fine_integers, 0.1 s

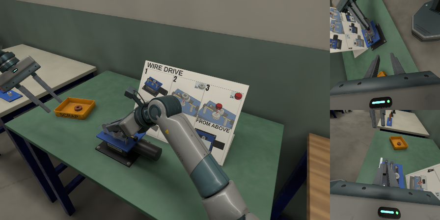R 621 -63 983, 26 76 -59, 95 -32 0, 13. L 638 165 1030, 4 -57 -82, -76 52 -39, 39. Base. Camera 142 -337 1445, 79 15 -60, 19 -98 2
62128,-6265,98336,-19626,-14038,-9974,1263,63834,16459,103016,11875,-25446,8198,3926,0,0,0

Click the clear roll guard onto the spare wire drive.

62149,-6226,98418,-19701,-14050,-9813,45,63953,16448,103004,11876,-25443,8191,3926,-12,7,-2
